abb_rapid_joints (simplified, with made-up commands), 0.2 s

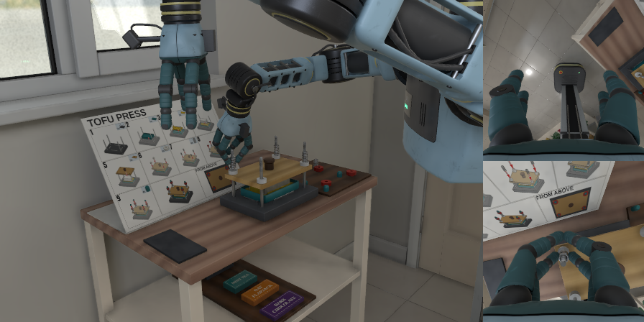R joints 69 65 -75 111 -122 93 7, 494 -346 140, 23 -31 -92, -80 -61 0, 0, tips 19 -6 131, 19 7 131, -19 14 131, -19 -14 131. L joints 118 24 -98 80 -65 98 -34, 495 86 347, 0 0 -100, 0 -100 0, 112, tips 19 66 131, 19 -66 131, -19 -66 131, -19 66 131. Torso joints 688. Base. Camera 335 778 489, 11 -95 -31, -99 -10 -3
T_ROB_R: MoveAbsJ [69.4,64.7,-75.3,110.9,-122.2,92.6,7.5], v10, fine, tool0;
T_ROB_R: g_MoveTo 0.0;
T_ROB_R: Set_thumb [18.7,-6.1,130.5];
T_ROB_R: Set_index [18.6,7.0,130.7];
T_ROB_R: Set_middle [-18.6,14.5,131.4];
T_ROB_R: Set_ring [-18.6,-13.8,131.4];
T_ROB_L: MoveAbsJ [118.2,23.8,-98.4,80.0,-65.3,97.7,-34.1], v10, fine, tool0;
T_ROB_L: g_MoveTo 111.7;
T_ROB_L: Set_thumb [18.6,66.1,131.0];
T_ROB_L: Set_index [18.6,-66.1,131.0];
T_ROB_L: Set_middle [-18.6,-66.1,131.0];
T_ROB_L: Set_ring [-18.6,66.1,131.0];
Set_torso [688.0];
Set_base [0.0,0.0,0.0];

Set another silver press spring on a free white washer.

T_ROB_R: MoveAbsJ [68.9,64.7,-75.5,110.9,-122.6,91.9,7.7], v30, fine, tool0;
T_ROB_R: Set_thumb [18.7,-4.1,130.1];
T_ROB_R: Set_index [18.6,4.0,129.9];
T_ROB_R: Set_middle [-18.6,8.5,129.5];
T_ROB_R: Set_ring [-18.6,-8.0,129.8];
